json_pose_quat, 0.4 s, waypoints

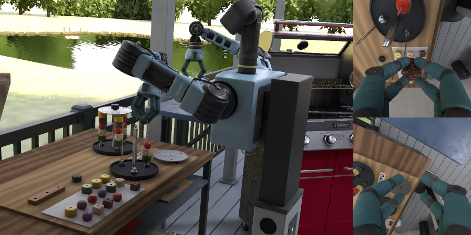R 442 -374 338, -1 0 -100, -88 -48 0, 27, tips 19 -22 131, 19 22 131, -19 22 131, -19 -22 131. L 404 75 242, -2 34 -94, -100 -6 0, 6, tips 19 11 131, 19 -11 130, -19 -12 131, -19 11 131. Base. Camera -467 1403 639, 47 -85 -24, -87 -50 6
{"right": {"position": [0.442, -0.374, 0.338], "rotation": [0.001, 0.860, -0.510, -0.002], "gripper": 0.027, "thumb": [0.019, -0.022, 0.131], "index": [0.019, 0.022, 0.131], "middle": [-0.019, 0.022, 0.131], "ring": [-0.019, -0.022, 0.131]}, "left": {"position": [0.404, 0.075, 0.242], "rotation": [0.120, -0.718, 0.674, 0.128], "gripper": 0.006, "thumb": [0.019, 0.011, 0.131], "index": [0.019, -0.011, 0.130], "middle": [-0.019, -0.012, 0.131], "ring": [-0.019, 0.011, 0.131]}, "base": [0.000, 0.000, 0.000]}

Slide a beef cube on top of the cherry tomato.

{"right": {"position": [0.442, -0.373, 0.338]}, "left": {"position": [0.425, 0.010, 0.236], "rotation": [0.155, -0.454, 0.874, 0.081], "gripper": 0.000, "thumb": [0.018, 0.008, 0.129], "index": [0.019, -0.005, 0.128], "middle": [-0.019, -0.005, 0.128], "ring": [-0.019, 0.004, 0.128]}}
